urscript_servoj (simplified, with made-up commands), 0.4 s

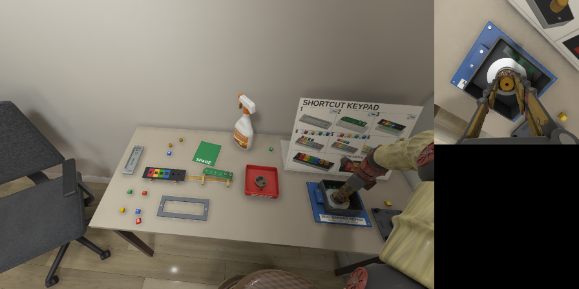R joints 26 18 34 87 0 39 106, 550 -251 67, 1 0 -100, 74 -67 1, 36. Torso joints 249. Base. Camera 53 206 878, 62 14 -77, 22 -98 0
servoj([0.4538, 0.3170, 0.5998, 1.5260, 0.0054, 0.6858, 1.8503])
rq_move(185)
set_torso([0.249])
set_base([0.000, 0.000, 0.0000])

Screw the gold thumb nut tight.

servoj([0.4518, 0.3166, 0.6002, 1.5254, -0.0042, 0.6864, 0.8902])
set_base([0.000, 0.000, 0.0002])
